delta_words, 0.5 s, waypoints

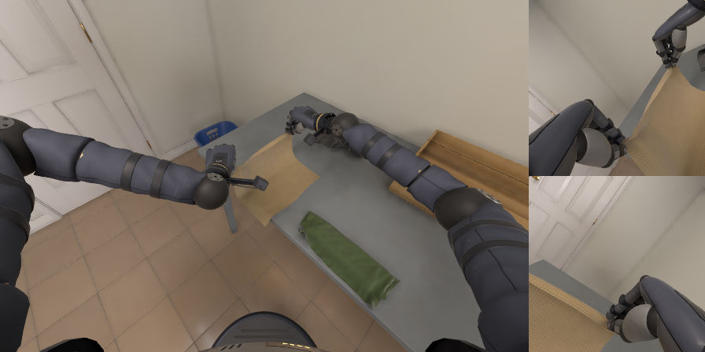R 89 459 599, -31 87 39, -54 -50 68, 0, tips 14 38 125, 22 48 125, 3 50 126, -13 47 122, -27 49 109. L -97 458 425, -2 88 47, 2 47 -88, 0, tips 14 -37 125, 18 -51 126, 4 -48 126, -12 -47 122, -28 -49 110. Base. Head 0 50. Camera 613, 0 77 64, 100 0 0

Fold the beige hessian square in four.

R left 2 down 3 away 3 tipaway 0t504525490i497489495m502493496l500501500 L left 4 down 3 away 2 tipaway 0t503476491i501513495m501506497r500500500l500500500 B500500500
